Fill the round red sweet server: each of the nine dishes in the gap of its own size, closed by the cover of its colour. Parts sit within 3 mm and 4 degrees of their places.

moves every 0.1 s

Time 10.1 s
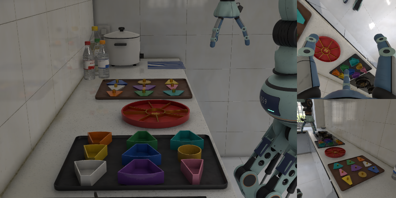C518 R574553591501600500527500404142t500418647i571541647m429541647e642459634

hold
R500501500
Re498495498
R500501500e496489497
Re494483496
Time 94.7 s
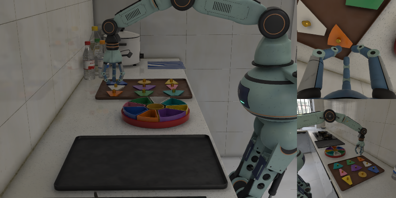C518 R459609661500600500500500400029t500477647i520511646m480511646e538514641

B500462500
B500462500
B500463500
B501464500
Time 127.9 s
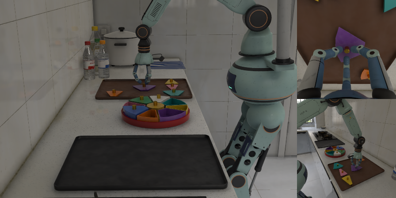C518 R495619693500600500450500413024t500481646i518510646m482510646e548487685

R500508500t500504500m504498500
R500505500t500504500i497498500m504498500
Rt500504500i497498500m504498500
Rt500504500i497498500m501499500
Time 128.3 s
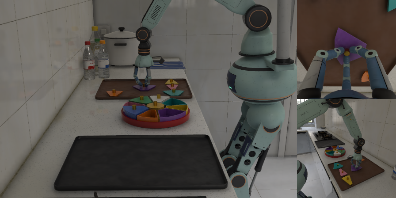C518 R495621693500600500450500413016t500486646i515508646m486508647e547489685

Rt500504500i497498500m499500500
R500499500t500499500i496498500
R500493500t500505497i494497497m507496496
R500485499500501500500t500515491i482490488m520488488
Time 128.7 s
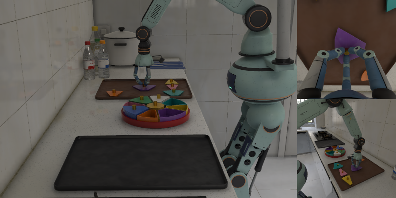C518 R495619693500600500450500413008t500489645i510506645m488507645e547488685

R501473493500505500500t500520488i478487483m526485482
R503464485500510500500t500514492i483490487m518489487
R507465470500518500500m517490488
R508477467500520500500t500497504i503502505m497502505
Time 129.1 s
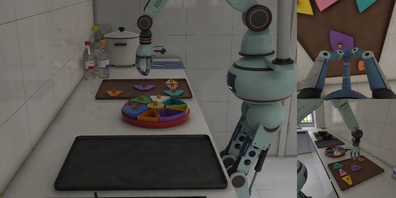C518 R497606684499600500434500425000t500494643i506504642m494503642e554478680

R504492481
R500499495499503499500t500500503i502501504m499501504
R499500501t500504501i498498501m503498501
Rt500505500i496497500m505497500
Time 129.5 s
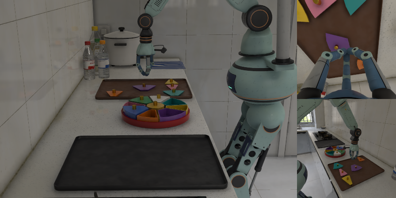C518 R498605681500600500430500429001t500493647i508505647m493505648e555477678

Rt500503499i496497499m504498498
Rt500505497i494497497m507496496
R500500501t500502498i497498497m504498497
R499500503500498500500t500494499i505503499m495502499
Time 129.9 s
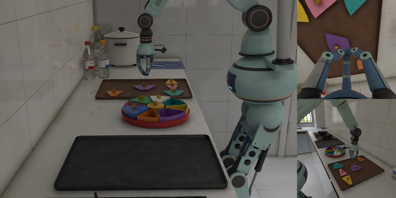C518 R498604681500600500430500429000t500493647i507504647m494504647e555477678

R499500505500496500500t500486499i511506499m488506499
R499500508500495500500t500485500i512507500m487507500
R498500511500493500500
R497500513500492500500
